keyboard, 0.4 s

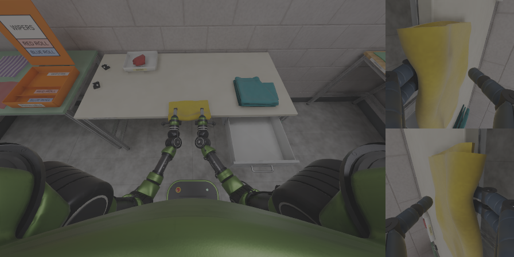R 59 741 506, 0 47 88, 0 88 -47, 51, tips 0 -33 146, 12 33 147, -12 35 147. L -111 742 505, 1 47 88, 0 -88 47, 52, tips 0 36 146, 12 -34 147, -12 -34 147. Base. Head 0 62. Camera 1575, 0 88 47, 100 0 0

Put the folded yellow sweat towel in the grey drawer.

R> f4 s3 x15 thumb 0 6 0 index 0 -5 0 middle 0 -6 0 L> a1 f4 s2 x16 thumb 0 -7 0 index 0 5 0 middle 0 5 0
